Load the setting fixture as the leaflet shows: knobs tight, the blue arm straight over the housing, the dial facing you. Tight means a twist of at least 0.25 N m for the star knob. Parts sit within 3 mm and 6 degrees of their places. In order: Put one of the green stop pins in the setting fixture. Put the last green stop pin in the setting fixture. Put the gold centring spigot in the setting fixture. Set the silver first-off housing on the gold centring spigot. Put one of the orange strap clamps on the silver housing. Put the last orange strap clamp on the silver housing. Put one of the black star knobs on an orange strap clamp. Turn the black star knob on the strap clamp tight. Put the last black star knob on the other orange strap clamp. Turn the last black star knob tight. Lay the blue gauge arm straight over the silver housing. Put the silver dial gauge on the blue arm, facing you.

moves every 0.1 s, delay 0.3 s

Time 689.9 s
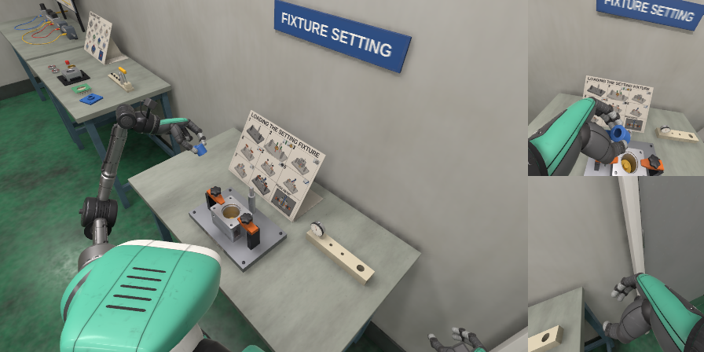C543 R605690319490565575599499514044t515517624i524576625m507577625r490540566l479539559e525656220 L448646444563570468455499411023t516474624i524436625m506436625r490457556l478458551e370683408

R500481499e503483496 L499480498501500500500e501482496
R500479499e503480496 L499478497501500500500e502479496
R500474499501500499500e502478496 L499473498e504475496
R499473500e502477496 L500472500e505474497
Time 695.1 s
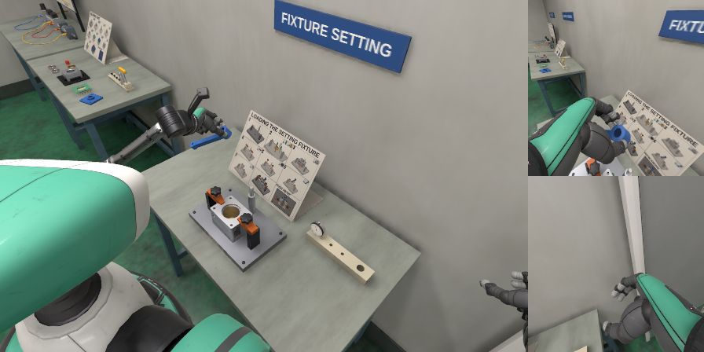C543 R605626319490565575599500514044t515517624i524576625m507577625r490540566l479539559e530592215 L469637447561573530542502409023t516474624i524436625m506435626r490457556l478458551e378645392

L515537500500480502500
L515538500500480502500
L516539500500480501500
L517540500500480501500
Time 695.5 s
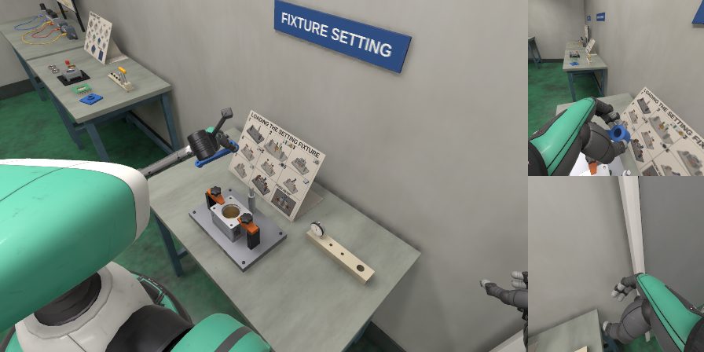C543 R605626319490565575599500514044t515517624i524576625m507577625r490540566l479539559e530592215 L474649447551574544563503423023t516474624i524436625m506435626r490457556l478458551e387649391

L517543501499480501500e541505489
L518544501499480501500e543501487
L517545501499481501500e544499485
L517543501500484501500
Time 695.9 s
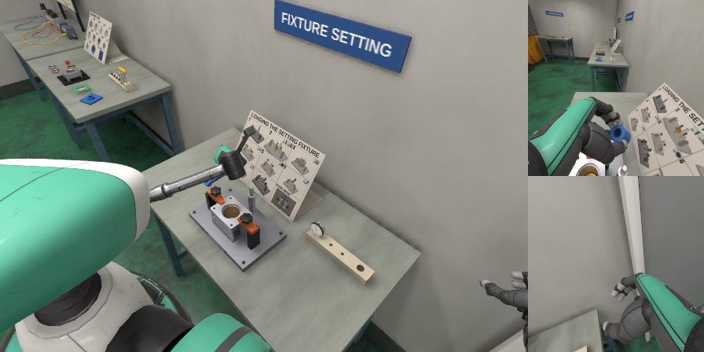C543 R605626319490565575599500514044t515517624i524576625m507577625r490540566l479539559e530592215 L480666448536574557582504443023t516474624i524436625m506435626r490457556l478458551e402654387

L513538501500488501500
L509529500500492500500
L504516500
hold
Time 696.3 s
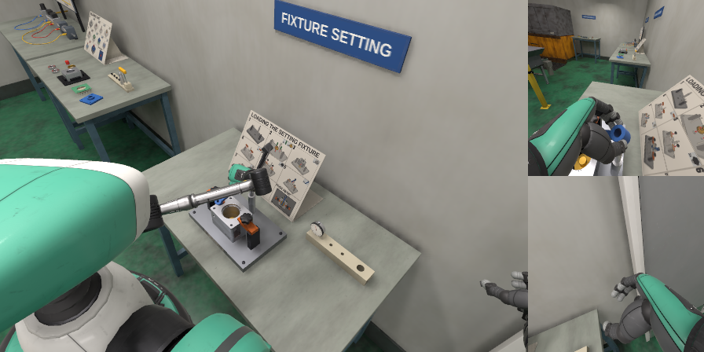C543 R605626319490565575599500514044t515517624i524576625m507577625r490540566l479539559e530591215 L486684449520575563594505465023t516474624i524436625m506435626r490457556l478458551e419654381

hold
L499500500499500500500
hold
hold
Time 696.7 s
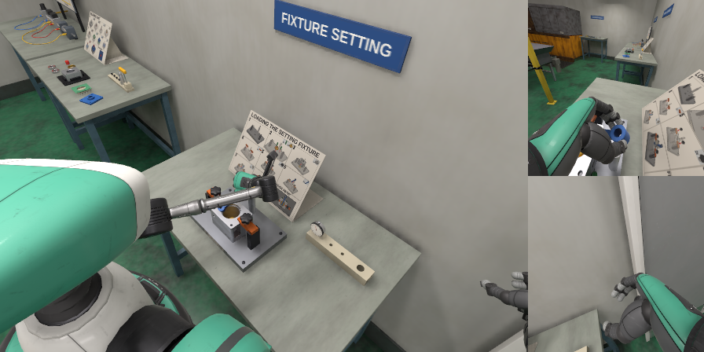C543 R605626319490565575599500514044t515517624i524576625m507577625r490540566l479539559e530591215 L487690449517575564595505470023t516474624i524436625m506435626r490457556l478458551e426653378

hold
L500499500496500501500
L501498501492500502500
L501498501489499502500
L501498501489499502500
